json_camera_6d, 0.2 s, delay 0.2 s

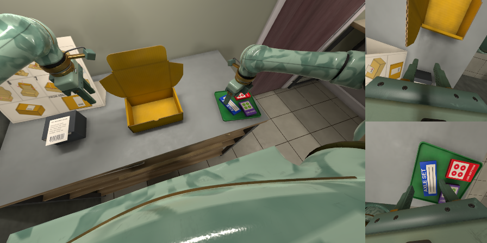R 229 -110 598, -2 44 90, 78 -55 29, 64. L -338 -95 473, 2 45 89, 36 83 -42, 40. Base. Camera 546, 0 -47 -88
{"right": {"position": [0.229, -0.110, 0.598], "rotation": [-0.620, -0.708, 0.337, 0.784, -0.550, 0.288], "gripper": 0.064}, "left": {"position": [-0.338, -0.095, 0.473], "rotation": [0.934, -0.329, 0.139, 0.356, 0.832, -0.425], "gripper": 0.040}, "base": [0.000, 0.000, 0.000]}

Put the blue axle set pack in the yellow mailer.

{"right": {"position": [0.234, -0.105, 0.612], "rotation": [-0.634, -0.687, 0.355, 0.773, -0.557, 0.303], "gripper": 0.064}, "left": {"position": [-0.349, -0.100, 0.473], "rotation": [0.962, -0.244, 0.122, 0.273, 0.847, -0.456], "gripper": 0.040}, "base": [0.000, 0.000, 0.000]}
